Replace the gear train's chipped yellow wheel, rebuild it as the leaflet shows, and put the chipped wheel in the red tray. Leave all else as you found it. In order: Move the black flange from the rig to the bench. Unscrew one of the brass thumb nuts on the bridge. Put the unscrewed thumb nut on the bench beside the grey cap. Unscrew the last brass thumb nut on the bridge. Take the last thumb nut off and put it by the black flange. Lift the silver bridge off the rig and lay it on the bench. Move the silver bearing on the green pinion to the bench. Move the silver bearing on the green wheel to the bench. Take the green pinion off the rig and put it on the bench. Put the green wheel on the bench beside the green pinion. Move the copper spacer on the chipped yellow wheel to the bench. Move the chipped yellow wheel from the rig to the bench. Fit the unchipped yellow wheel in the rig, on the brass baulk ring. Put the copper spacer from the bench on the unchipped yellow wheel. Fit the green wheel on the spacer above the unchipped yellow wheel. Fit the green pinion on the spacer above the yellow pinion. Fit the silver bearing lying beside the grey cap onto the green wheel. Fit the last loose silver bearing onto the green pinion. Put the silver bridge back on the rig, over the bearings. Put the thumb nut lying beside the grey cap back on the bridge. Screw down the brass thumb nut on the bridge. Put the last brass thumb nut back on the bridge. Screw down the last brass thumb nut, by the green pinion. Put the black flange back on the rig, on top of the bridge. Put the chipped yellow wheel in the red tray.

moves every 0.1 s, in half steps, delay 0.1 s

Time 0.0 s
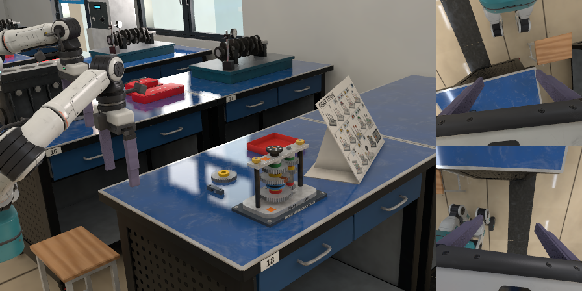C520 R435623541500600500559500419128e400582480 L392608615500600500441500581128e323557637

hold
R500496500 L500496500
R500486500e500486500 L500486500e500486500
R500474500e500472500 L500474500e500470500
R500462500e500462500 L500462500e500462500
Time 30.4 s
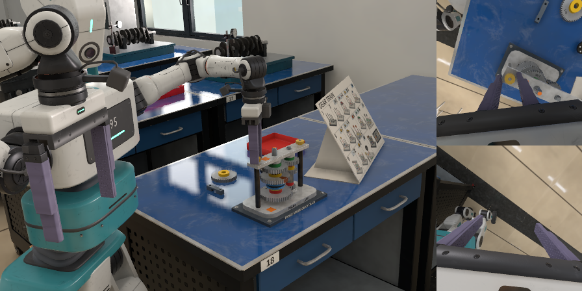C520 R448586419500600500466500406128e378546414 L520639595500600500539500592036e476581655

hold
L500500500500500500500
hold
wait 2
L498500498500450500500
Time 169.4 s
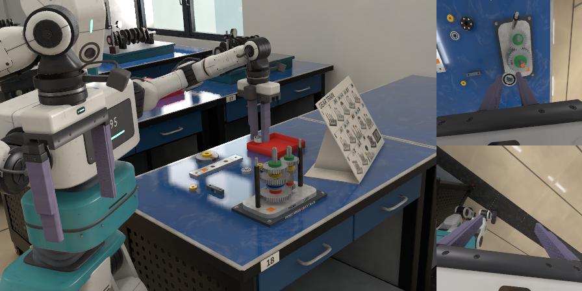C520 R448586419500600500466500406128e377545414 L529629610499600499568500426033e477589655

L531520488e517506487
L511528496e500502502
L502526500e493502505
L500518500
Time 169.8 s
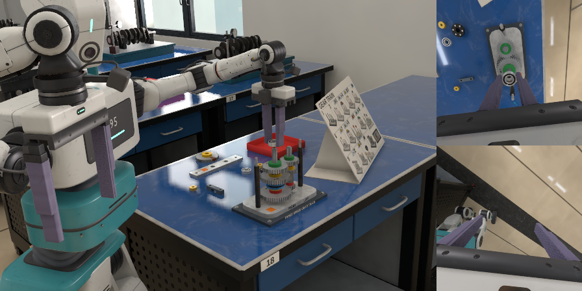C520 R448586419500600500466500406128e377545414 L535633608500600500568500426033e479589653

L500510500
hold
hold
L500512500
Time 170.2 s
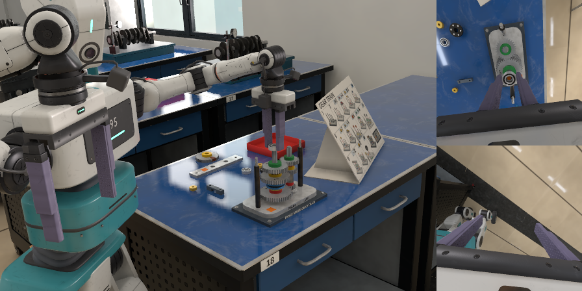C520 R448586420500600500466500406128e377545414 L535635608500600500568500426033e479590654

L500524500
L500534498
L500540498
L500532500
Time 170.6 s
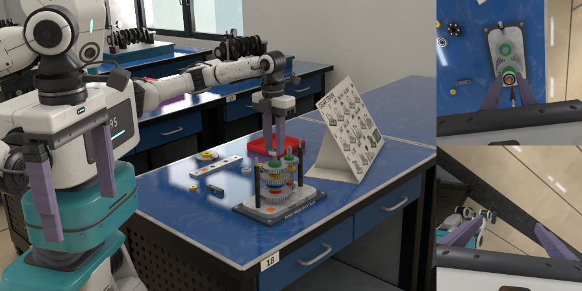C520 R448586420500600500466500406128e377545414 L535641609500600500568500426033e478591654

L500520500
L500512500
L500508500500500500521
hold
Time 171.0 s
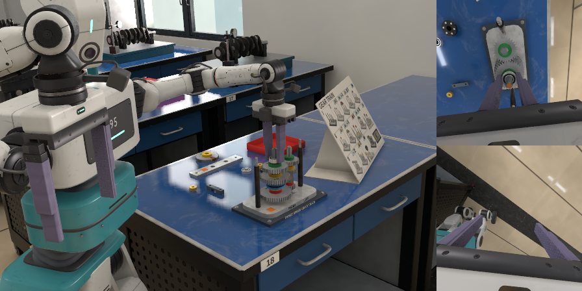C520 R448586420500600500466500406128e377545414 L535645609500600500568500426033e477591655

L500500498
hold
hold
hold
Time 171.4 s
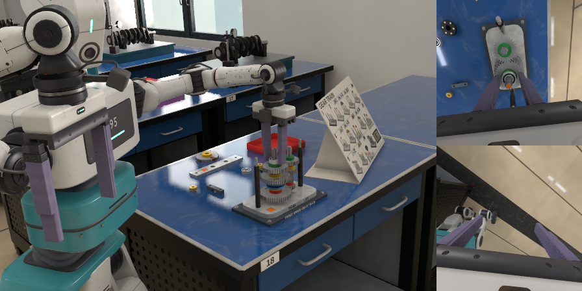C520 R448586419500600500466500406128e377545414 L535646608500600500568500426054e477591655

hold
hold
L500488502
L500474502
L500452500
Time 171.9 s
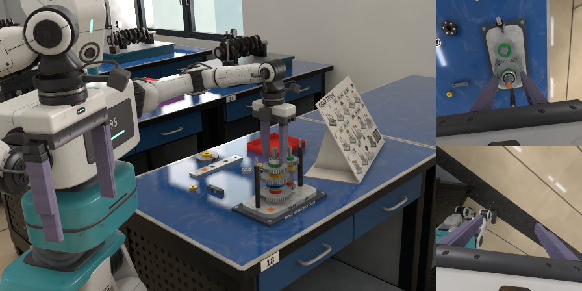C520 R448586419500600500466500406128e377545414 L535643609500600500568500426054e477591655

L500436500
L497434505
L494448517
L489470543
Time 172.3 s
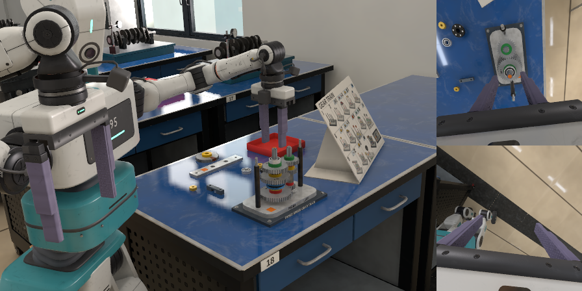C520 R448586419500600500466500406128e377545414 L534629610500600500568500426054e479589654

L482494568
L477512585
L476524591
L476536589
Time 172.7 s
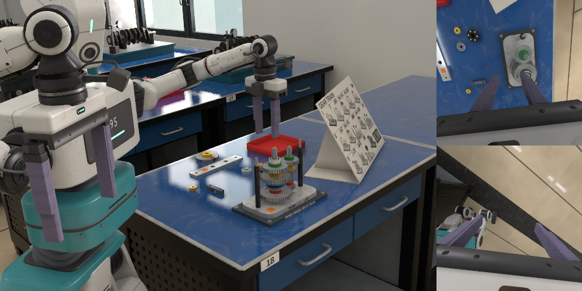C520 R448586420500600500466500406128e377545414 L529631627500600500568500426054e466587661

L477546585
L478552581
L478554579
L478556579
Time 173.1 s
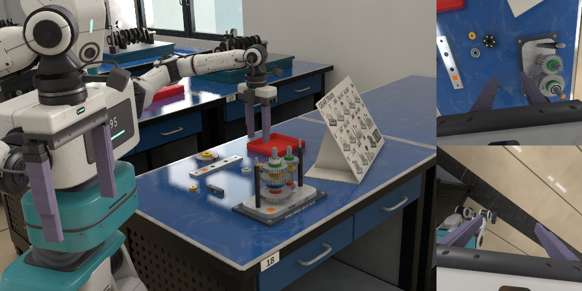C520 R448586419500600500466500406128e377545414 L524641643500600500568500426054e455584665

L478556579e457492510
L480556580
L480558578
L478562577
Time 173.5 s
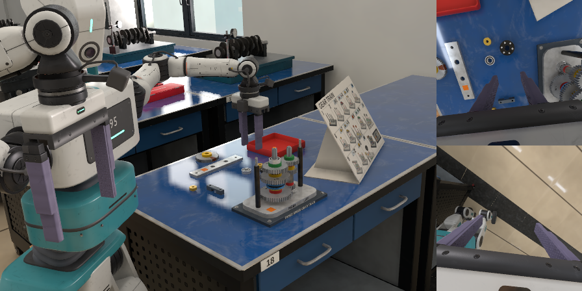C520 R448586419500600500466500406128e377545414 L519655663500600500568500426054e444581667

L481562572
L485566556
L490566539
L494552519
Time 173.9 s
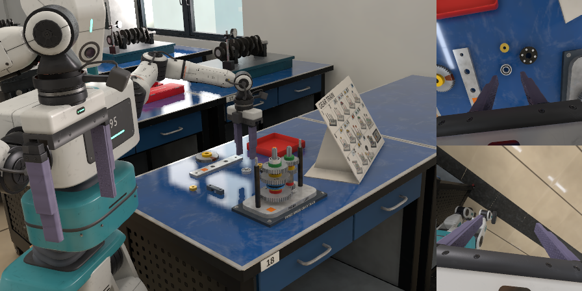C520 R448586420500600500466500406128e377545414 L515670676500600499568500426054e444580667

L499532506
L500514500
hold
L500500500
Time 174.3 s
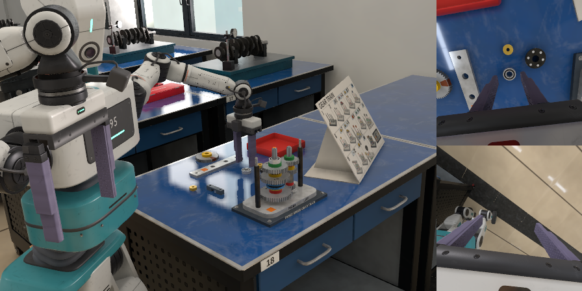C520 R448586419500600500466500406128e377545414 L515674677500600500568500426054e445581667

hold
L500502500500500500491
L502508500
L502516498
L502526498
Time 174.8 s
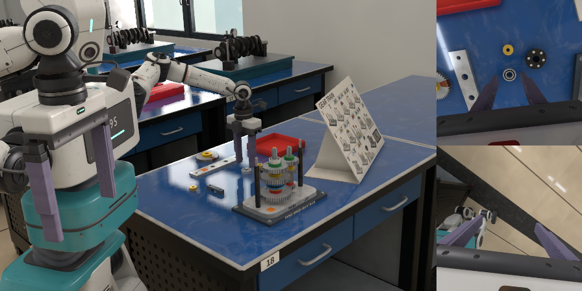C520 R448586419500600500466500406128e377545414 L515676676500600500568500426050e445581667

L502530500
L500526500
L500516500
L500510502
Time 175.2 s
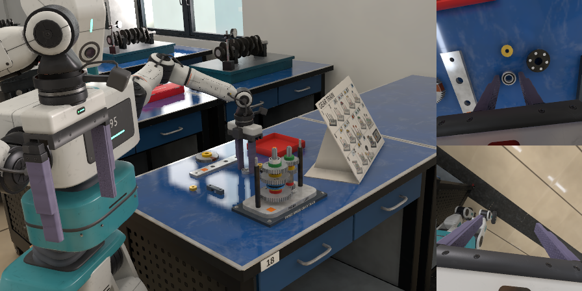C520 R448586420500600500466500406128e377545414 L515681676500600500568500426045e447582667

hold
L500502500
L500500500500502500477
L500500500
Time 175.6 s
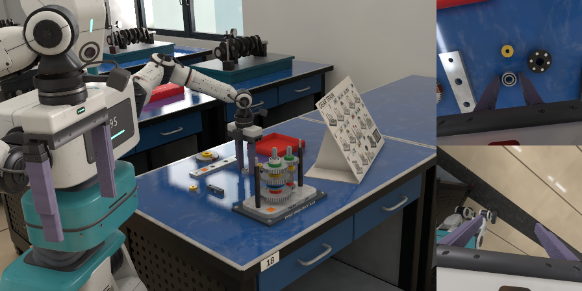C520 R448586419500600500466500406128e377545414 L515682677500600500567500426045e448582667

hold
hold
hold
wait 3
L500488500
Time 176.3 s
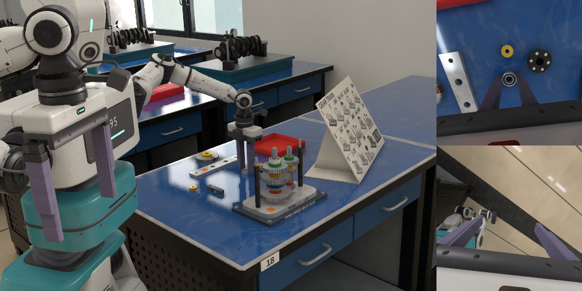C520 R448586419500600500466500406128e377545414 L515682677500600500567500426033e448582667

L500472500e485502503
L500446498
L504426493
L511416478
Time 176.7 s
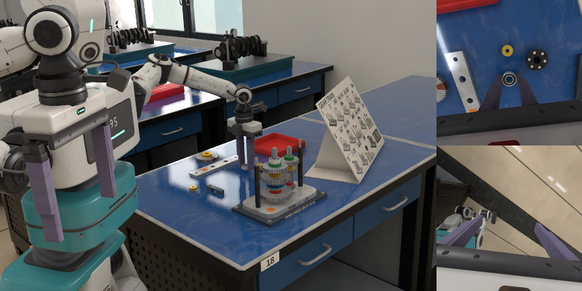C520 R448586420500600500466500406128e377545414 L515673676500600500567500426033e444581667

L520416459
L530424445
L536434434
L539438428
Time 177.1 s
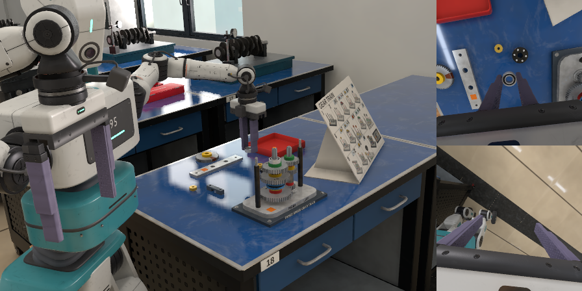C520 R447586419500600500466500406128e377545414 L521656667500600500567500426033e447581667

L539440428
L537440428
L537440428
L539440426
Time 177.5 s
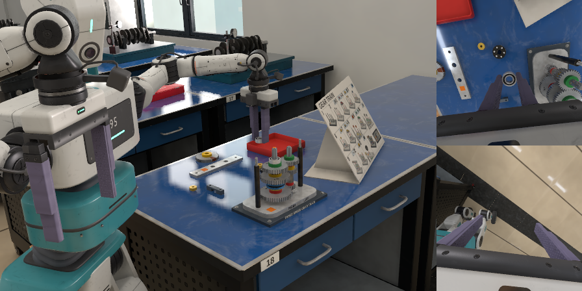C520 R448586419500600500466500406128e377545414 L528644653500600500567500426033e454584665

L540444424
L542454423
L543466419
L543482419e568504459
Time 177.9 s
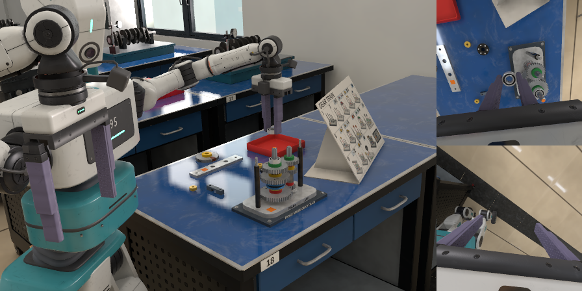C520 R448586419500600500466500406128e377545414 L539630634500600500567500426033e474588657

L542496425
L527516446
L514534472500498498500
L506540489
